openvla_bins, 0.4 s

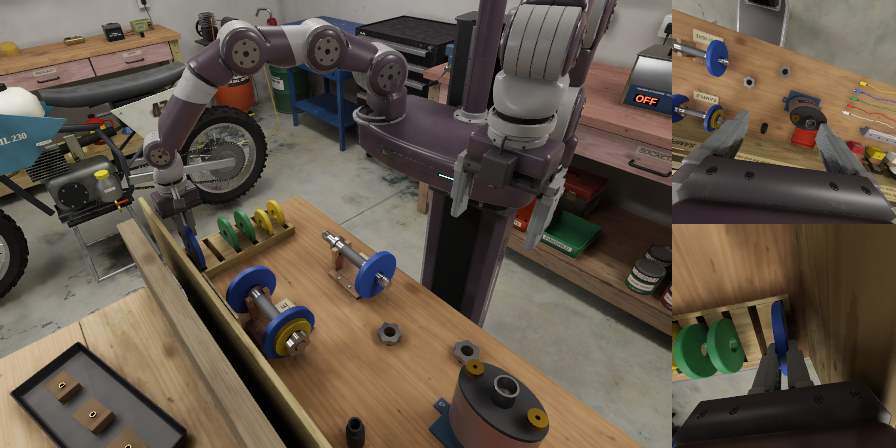R -368 19 966, 3 79 61, -78 40 -49, 14. L 213 -5 525, 5 78 62, 71 41 -57, 94. Base. Camera 1554, -5 -78 -62

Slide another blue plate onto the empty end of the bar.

127 118 120 128 128 128 1 127 128 128 128 128 128 255 128 128 128
